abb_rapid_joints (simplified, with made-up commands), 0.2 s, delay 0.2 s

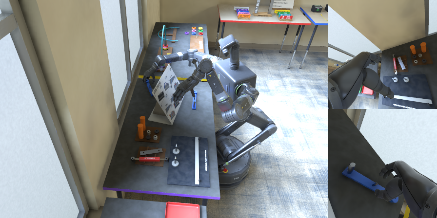R joints 37 76 -26 93 69 -57 14, 523 -498 65, 1 0 -100, 100 -4 1, 42, tips 15 18 125, 24 75 126, 6 75 125, -10 40 66, -22 39 59. L joints 113 38 -47 87 69 -115 37, 529 249 437, 0 0 -100, -100 0 0, 96, tips 15 12 123, 21 -106 124, 4 -106 125, -13 -107 122, -28 -104 102. Torso joints 185. Base. Camera 1021 1319 1313, -25 -73 -63, -95 33 0
T_ROB_R: MoveAbsJ [37.3,75.5,-25.9,93.2,69.0,-57.1,14.1], v10, fine, tool0;
T_ROB_R: g_MoveTo 41.9;
T_ROB_R: Set_thumb [14.9,18.3,124.5];
T_ROB_R: Set_index [23.9,75.2,125.5];
T_ROB_R: Set_middle [6.3,75.2,125.3];
T_ROB_R: Set_ring [-9.7,40.1,66.3];
T_ROB_R: Set_little [-21.6,38.6,59.3];
T_ROB_L: MoveAbsJ [113.1,38.5,-47.1,86.7,68.6,-115.2,36.6], v10, fine, tool0;
T_ROB_L: g_MoveTo 96.0;
T_ROB_L: Set_thumb [15.0,12.0,123.1];
T_ROB_L: Set_index [21.1,-105.7,124.2];
T_ROB_L: Set_middle [4.0,-106.2,125.3];
T_ROB_L: Set_ring [-12.5,-106.9,121.5];
T_ROB_L: Set_little [-28.1,-104.4,102.2];
Set_torso [185.0];
Set_base [0.0,0.0,0.0];

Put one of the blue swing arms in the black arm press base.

T_ROB_R: MoveAbsJ [33.7,73.9,-27.1,91.4,67.0,-52.1,14.1], v150, fine, tool0;
T_ROB_R: g_MoveTo 42.1;
T_ROB_R: Set_thumb [14.8,18.2,124.5];
T_ROB_R: Set_index [23.9,75.4,125.5];
T_ROB_R: Set_middle [6.3,75.4,125.3];
T_ROB_R: Set_ring [-9.7,40.4,66.3];
T_ROB_R: Set_little [-21.4,38.5,59.2];
Set_base [0.1,0.0,0.0];
